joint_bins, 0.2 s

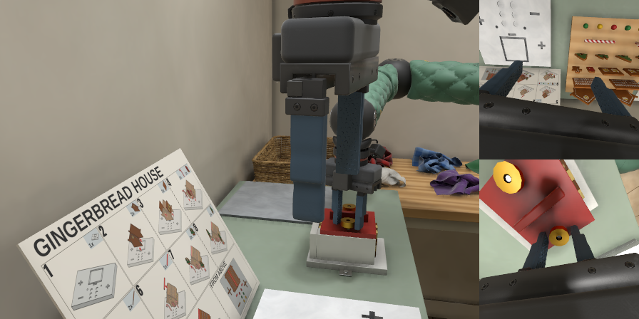R joints 92 20 -94 113 -90 86 -164, 609 112 100, 0 0 -100, -97 23 0, 37. L joints 29 105 -12 114 109 -100 21, 519 631 347, 0 0 -100, 0 100 0, 110. Torso joints 622. Base. Camera 436 968 453, 42 -87 -25, -90 -43 -2

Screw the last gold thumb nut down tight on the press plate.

128 128 128 128 128 128 128 46 128 128 128 128 128 128 128 255 128 128 128 128
